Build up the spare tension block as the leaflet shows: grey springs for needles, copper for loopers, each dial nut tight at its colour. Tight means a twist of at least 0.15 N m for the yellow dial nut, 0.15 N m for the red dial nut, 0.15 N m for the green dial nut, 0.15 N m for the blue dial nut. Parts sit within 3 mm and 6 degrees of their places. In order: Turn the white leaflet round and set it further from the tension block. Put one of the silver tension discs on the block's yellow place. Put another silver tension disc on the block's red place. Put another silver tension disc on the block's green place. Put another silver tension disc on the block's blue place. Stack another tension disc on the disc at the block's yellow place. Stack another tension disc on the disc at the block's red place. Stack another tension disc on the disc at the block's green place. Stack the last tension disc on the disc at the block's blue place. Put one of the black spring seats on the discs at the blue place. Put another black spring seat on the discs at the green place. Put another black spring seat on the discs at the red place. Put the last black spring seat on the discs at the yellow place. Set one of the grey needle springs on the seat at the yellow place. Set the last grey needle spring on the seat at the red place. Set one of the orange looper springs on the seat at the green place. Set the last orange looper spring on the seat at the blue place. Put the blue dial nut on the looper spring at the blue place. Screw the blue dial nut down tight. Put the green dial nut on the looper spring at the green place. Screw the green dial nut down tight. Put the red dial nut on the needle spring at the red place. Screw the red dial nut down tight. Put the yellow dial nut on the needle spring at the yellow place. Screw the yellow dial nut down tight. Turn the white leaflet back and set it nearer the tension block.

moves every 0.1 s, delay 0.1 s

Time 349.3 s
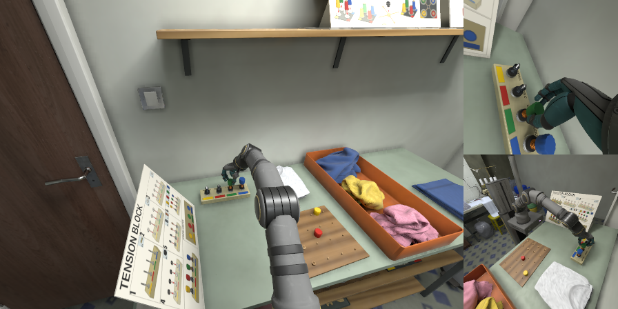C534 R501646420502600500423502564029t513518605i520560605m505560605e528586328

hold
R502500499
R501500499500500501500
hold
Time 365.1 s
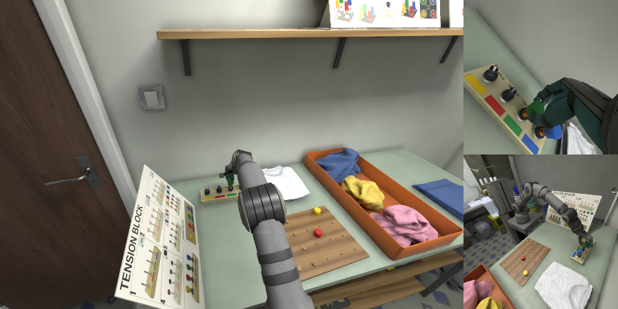C534 R501647420500600499478501598020t512523604i520555606m505556606e517577321

R501499500501557499500
R501498500501557499500
R500498500501557499500
R500498500501556499500
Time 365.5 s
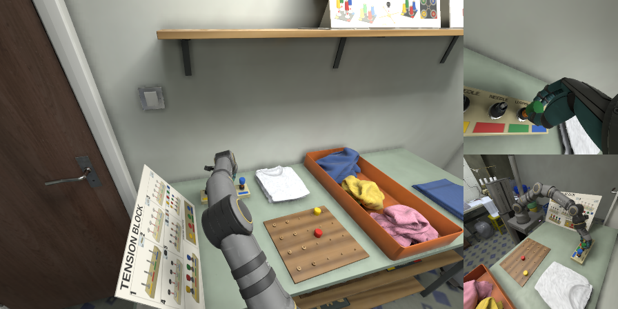C534 R502647420499600499541501591020t514522604i521555606m505556606e500584318

R500499499501546498500
R500499499500529498500t500516495i498491497m500492497
R500499499500514499500
hold
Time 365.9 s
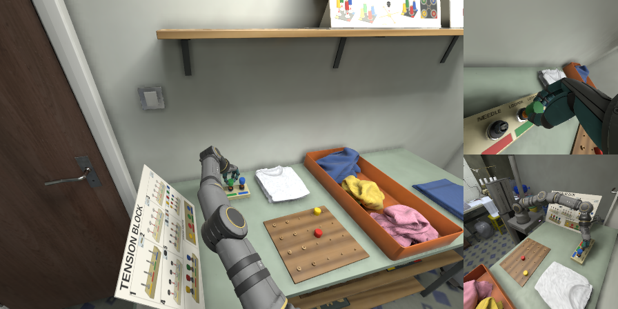C534 R501647420500600500578500562020t513522604i520555606m505556606e498598323

hold
hold
R501499499500499500500t501512497i499493498m500493498
R501499499500495500500t500504499i500498499m500498499
R501499499500480501500t500499500i500501500m500501500
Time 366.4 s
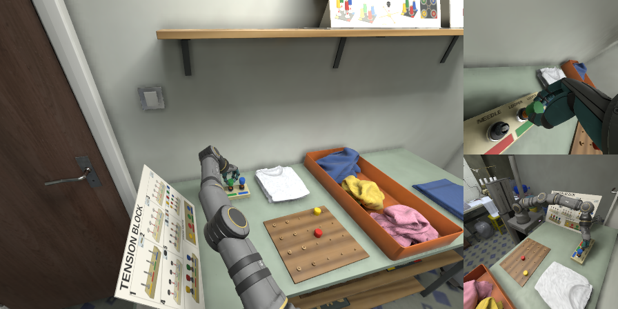C534 R501647420500600500580500560020t513522604i520555606m505556606e499600325

R501499499500462501500t500499500i500501500m500501500
R501499499500447501500t500499500i500502500m500502500
R501501499500438500500t500498500i500502500m500503500
R500502499500434500500t500497500i500503500m500503500
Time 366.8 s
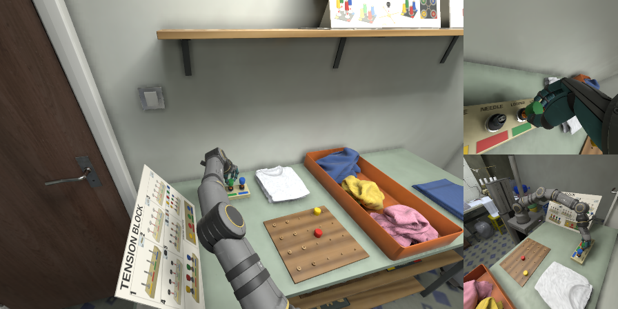C534 R502646420499600500562501578024t513520605i520557606m505557606e496590319

R500500499501432500500e559466507
R499497500501432500500t500499500
R500495501502432501500i500502500
R500495502502431501500t500501500i500501500
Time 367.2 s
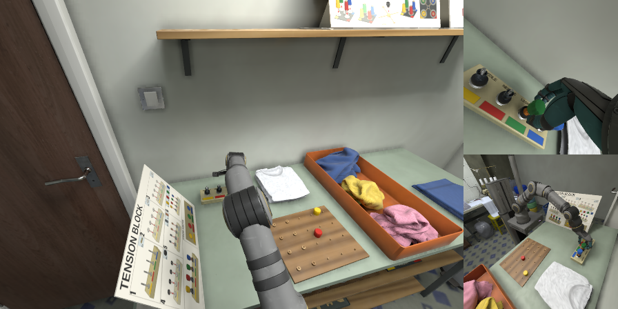C534 R501648419501600498484502599030t513518605i521560606m505560606e512578320

R501495502501432502500
R502496501501446503500
Ri499499500m500500499
R503499500500486502500
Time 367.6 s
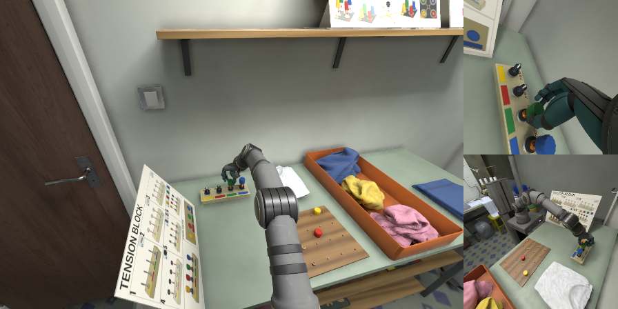C534 R501647420502600500422502562030t513518605i521561606m505560606e528587329

hold
R501500500
hold
Rt500504500i500495500m501497500
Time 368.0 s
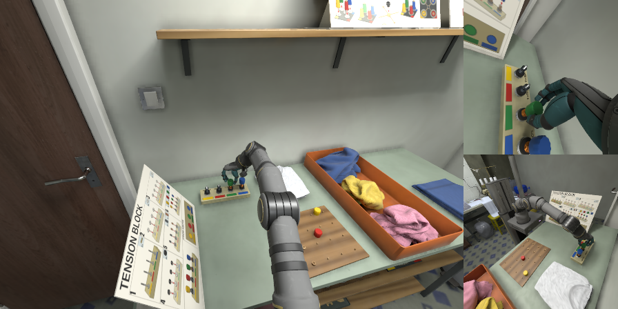C534 R501647420500600500415500552029t513518605i520560606m505560605e530591331

R501499500500499500500t500505500i500494500m501495500
R501499500500498500500t500505500i500493499
R500499500500497500500t499500500i500498499m500498500
R500500500500497500500t500506499i500496499
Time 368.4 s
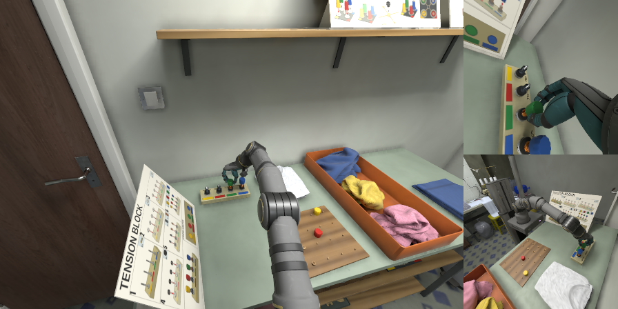C534 R501647420500600500414500552023t513521605i520556606m506557605e530592331

R501500500500497500500t501512497i499493498m499495498
R500500500500503500500t501518494i499490497m499493497
R500499500500519500500t501517495
R500499500500537500500m500493497
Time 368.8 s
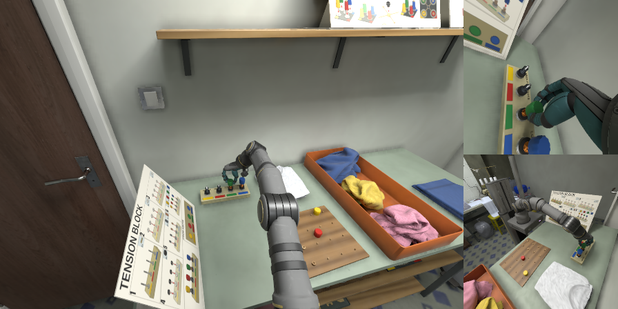C534 R501647420500600500413500550021t513522604i520555605m505556605e530593332

R500499500500550500500m500494498
R500500499500556500500
R501500499501557500500
R501500500501556500500
